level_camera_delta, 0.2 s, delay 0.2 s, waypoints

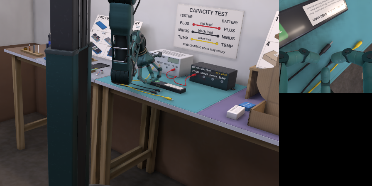R 105 468 1552, 43 85 -31, -16 -26 -95, 25, tips 0 -21 137, 18 10 137, -18 11 136. Base. Camera 512, 2 32 95, 100 -7 0

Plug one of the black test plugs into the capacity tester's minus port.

R511516493500499500493t500504498i496497497m504498498 B501500500
